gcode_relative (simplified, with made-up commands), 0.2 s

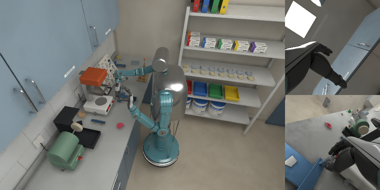R 475 -141 991, 0 3 -100, 18 98 3, 30, tips 15 25 124, 24 69 126, 7 70 126. L 384 217 1345, 85 -6 52, 53 9 -84, 96, tips 15 12 123, 21 -106 124, 4 -106 125. Base. Camera 187 1136 2183, 2 -73 -68, -100 -2 -1

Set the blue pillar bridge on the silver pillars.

T1 G91 G1 X-0.1 Y0.0 Z30.4 A0.0 B0.0 C-1.7 S29.8
